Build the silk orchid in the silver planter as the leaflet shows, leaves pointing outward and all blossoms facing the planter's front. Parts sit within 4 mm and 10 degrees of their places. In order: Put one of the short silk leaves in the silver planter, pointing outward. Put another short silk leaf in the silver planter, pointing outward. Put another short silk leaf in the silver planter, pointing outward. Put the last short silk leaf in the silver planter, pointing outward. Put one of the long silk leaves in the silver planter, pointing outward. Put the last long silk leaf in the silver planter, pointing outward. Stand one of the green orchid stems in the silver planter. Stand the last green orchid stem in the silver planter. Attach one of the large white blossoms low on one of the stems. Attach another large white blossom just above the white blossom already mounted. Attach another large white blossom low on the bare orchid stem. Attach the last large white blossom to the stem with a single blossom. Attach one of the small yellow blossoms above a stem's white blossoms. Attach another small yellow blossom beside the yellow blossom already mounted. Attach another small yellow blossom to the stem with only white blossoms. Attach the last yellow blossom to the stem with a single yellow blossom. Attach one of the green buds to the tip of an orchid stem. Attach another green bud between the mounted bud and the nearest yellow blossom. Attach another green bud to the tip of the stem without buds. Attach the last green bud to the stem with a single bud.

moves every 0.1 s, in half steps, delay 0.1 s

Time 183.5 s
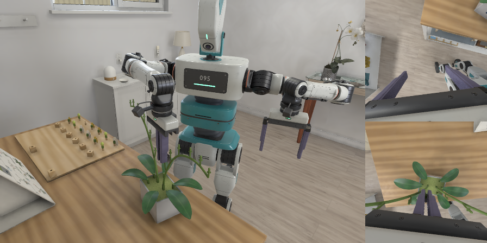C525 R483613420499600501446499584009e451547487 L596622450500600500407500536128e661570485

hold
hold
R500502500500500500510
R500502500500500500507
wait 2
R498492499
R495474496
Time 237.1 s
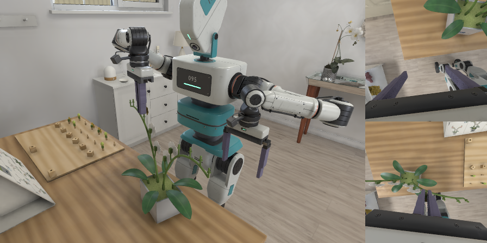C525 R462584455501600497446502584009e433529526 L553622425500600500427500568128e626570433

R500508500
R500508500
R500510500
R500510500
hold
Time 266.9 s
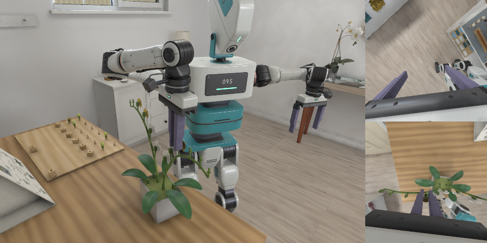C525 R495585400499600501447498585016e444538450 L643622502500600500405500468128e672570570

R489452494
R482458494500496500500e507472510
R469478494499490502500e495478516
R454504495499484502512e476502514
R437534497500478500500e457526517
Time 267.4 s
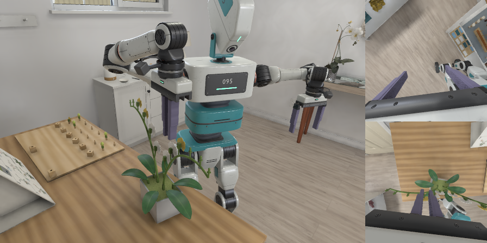C525 R488578399499600501441499581016e443535452 L643622502500600500405500468128e672570570

R427554497500476500500
R423562499499476502500
R427562499499478502500
R433558502499482502500
R443550502500488500500
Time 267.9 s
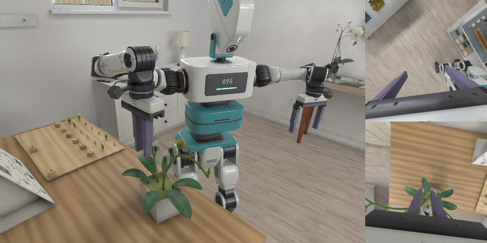C525 R469594398498600500425499567028e429546458 L643622502500600500405500468128e672570570

R457538500500494500500
R473524499
R488510499499498502500
R497502500
hold
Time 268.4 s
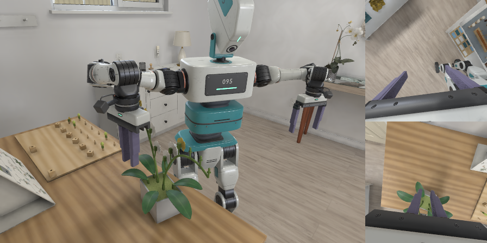C525 R462600398498600499423499564028e425550461 L643622502500600500405500468128e672570570

hold
B498500501
B489500504
B476500510
B462499516
B451499521
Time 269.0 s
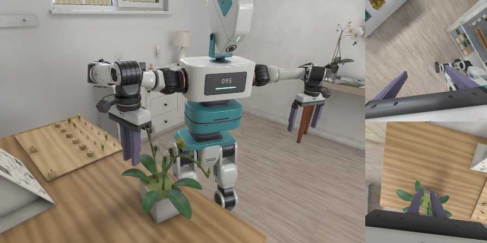C525 R463600403498600499422499562028e424550467 L642622510500600500406500466128e668570582

R500498503 B443499524
B440499525
B441499525
L500500500 B445499524
B452499520
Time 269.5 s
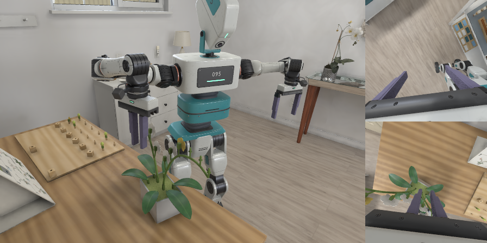C525 R465599427498600499416499555028e420550486 L633622550500600500409500458128e652570624

B463499516
R500502497 B476499510
B490500504
B499500496
B502500487
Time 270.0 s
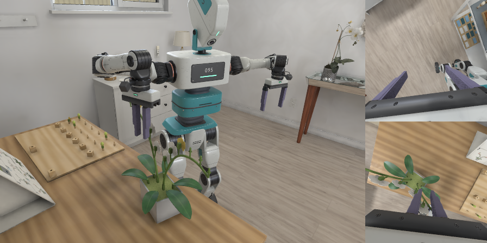C525 R464599438498600499414499551028e418550494 L627622568500600500411500454128e645571638

B501500477
R496500502 L497498500 B500500467
B499500458
L500500497 B499500450
B499500442
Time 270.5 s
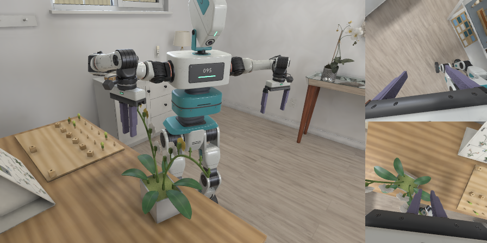C525 R447599444498600499421499561028e406550508 L624622554500600500406500465128e651570620

R499500502 B500500435
B500500430
R497500500500502500500 B500500426
B500500423
B500500421
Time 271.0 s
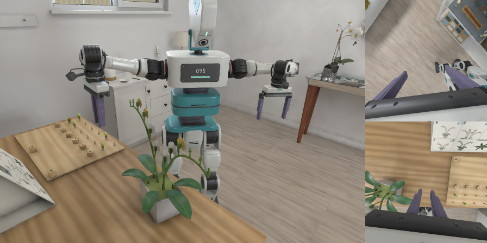C525 R411599467498600499440499580028e388550541 L612622527500600500400500490128e654570582

L498500499 B500500420
B500500421
B500500424
B500500427
B500500431
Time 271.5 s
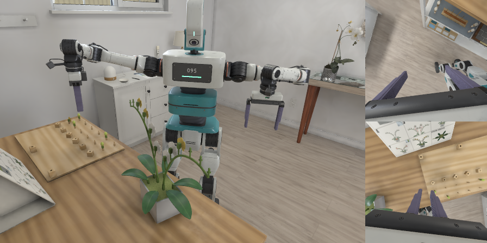C525 R380599504498600500467499594028e380550580 L589622501500600500402500520128e646570541

B500500437
R501500498 B500500444
L502500501 B500500452
B500500460
B500500469
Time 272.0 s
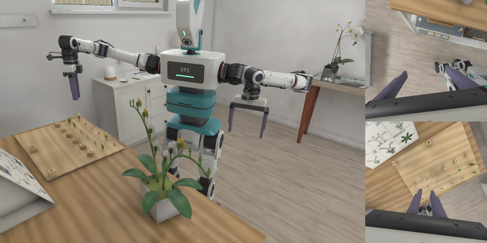C525 R365599535498600500488499599028e381550608 L568622487500600500409500541128e634570516

R501500498 B500500479
L503500500 B500500489
R502500497500498500500
hold
hold
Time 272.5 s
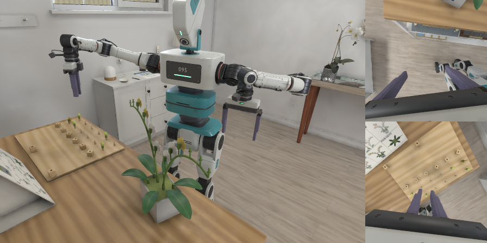C525 R363599543498600500492499600028e382550613 L563622485500600500411500546128e632570512

hold
hold
R489508511
R473520525500498500500
R457532543500494500500
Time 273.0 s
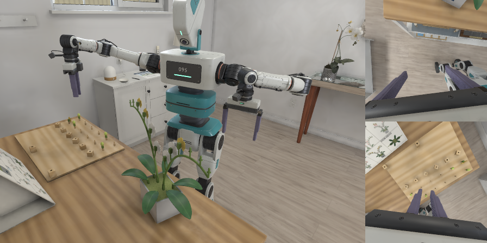C525 R360601545498600501492499600028e382552615 L563622485500600500411500546128e632570512

R446540554500490500500
R438546561499484502500
R434548563499478502500
R433550564499476502500
R433550564500476503500
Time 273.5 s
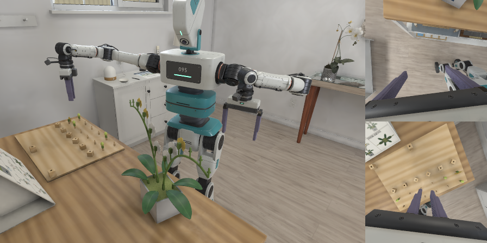C525 R343614561498600499475500597028e382561625 L563622485500600500411500546128e632570512

R433550564500474503500
R433550564500474503500
R434550563499474502500
R436552564499474502500
R437554562500472503500
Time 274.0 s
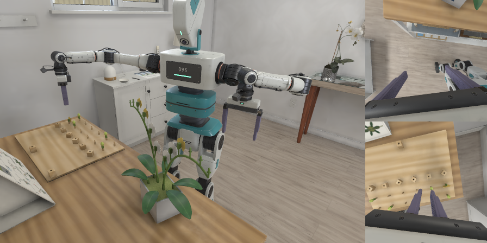C525 R325628579497600498453501588028e383566630 L563622485500600500411500546128e632570512

R438556561500472503500
R442560559499470502500
R447562555499470502500
R461558541498476503500
R476550527500482503500
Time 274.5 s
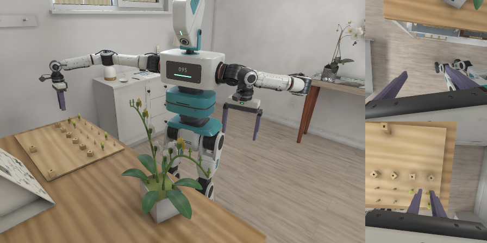C525 R310644594497600496432501573028e381567624 L563622485500600500411500546128e632570512

R489534514500490503500
R496520505
R500508503
hold
R500500500
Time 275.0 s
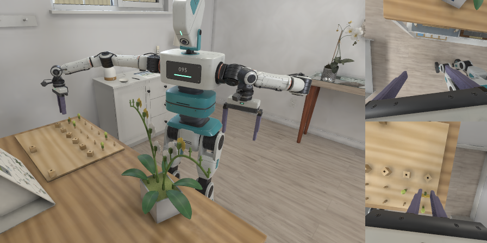C525 R309649596496600496428500570028e381569623 L563622485500600500411500546128e632570512

hold
R500504500
R503520502
R507538508501500498500
R509556512
R508564509
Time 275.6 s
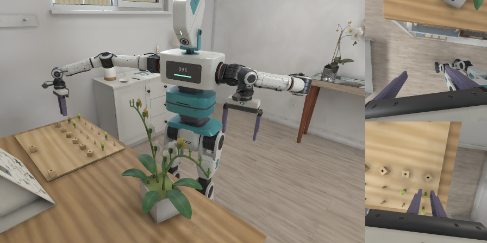C525 R310655597497600496428500570028e381571623 L563622485500600500411500546128e632570512

R508554506
R505536504
R503516502
hold
hold
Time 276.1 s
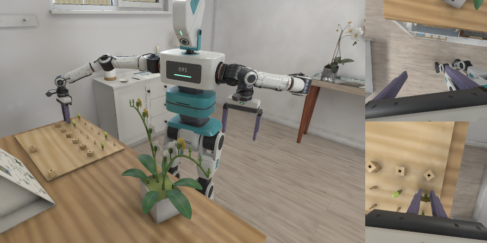C525 R311666599497600497428500570028e381573622 L563622485500600500411500546128e632570512

R500500500500500500472
hold
hold
hold
hold
hold
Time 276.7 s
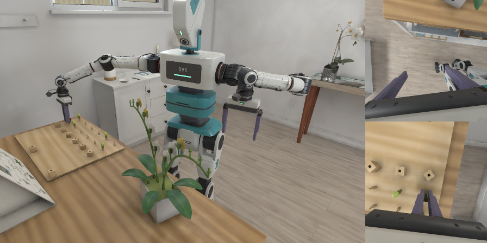C525 R311666599497600496428500570009e381573622 L563622485500600500411500546128e632570512

hold
hold
R500482500
R501460498
R504442495500504500500
R509432489501512498500
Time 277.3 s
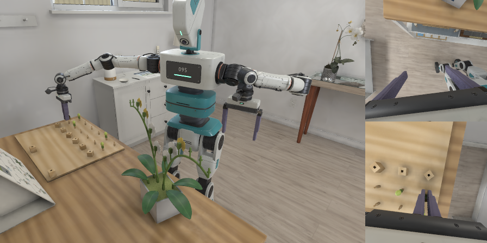C525 R312658598497600496429500571009e382571626 L563622485500600500411500546128e632570512

R519420469501528498500
R531412450501544498500
R540410438501552498500
R545412431501552498500
R547416425502550497500
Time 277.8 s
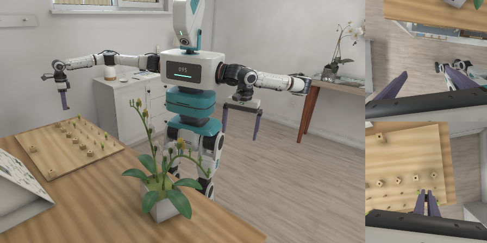C525 R320635585496600498461500592009e383568631 L563622485500600500411500546128e632570512

R548418421501550496500
R551420418500550497500
R552420419500548497500e490464457
R551422421500546497500
R550424422500544497500
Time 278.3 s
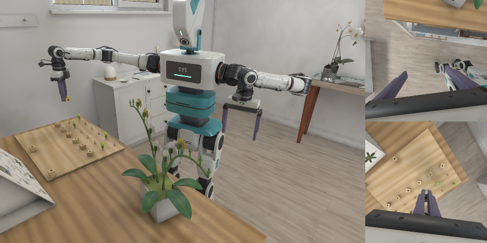C525 R334612563497600500506500600009e381560621 L563622485500600500411500546128e631570512

R544434430501534498500
R536444440501522498500
R529458456500512497500
R519472472
R509486485
